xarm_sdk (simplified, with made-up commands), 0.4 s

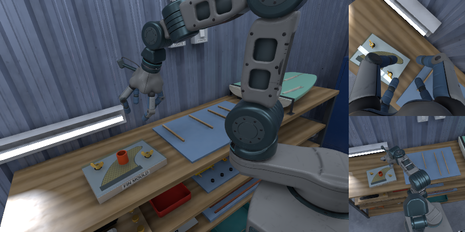R 579 164 195, 43 14 -89, -15 -96 -22, 70, tips 0 -45 158, 44 0 158, 0 44 158, -44 0 158. Base. Camera 27 457 445, 70 -56 -43, -66 -75 -10
arm.set_servo_cartesian([579.5, 164.4, 195.5, -166.1, -23.3, -14.4])
arm.set_gripper_position(371)
arm.move_thumb(0.0, -44.8, 157.5)
arm.move_index(44.2, 0.0, 157.6)
arm.move_middle(0.0, 44.1, 157.9)
arm.move_ring(-44.3, 0.0, 157.6)
base.move(0.0, 0.0, 0.0)

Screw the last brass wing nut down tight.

finish()
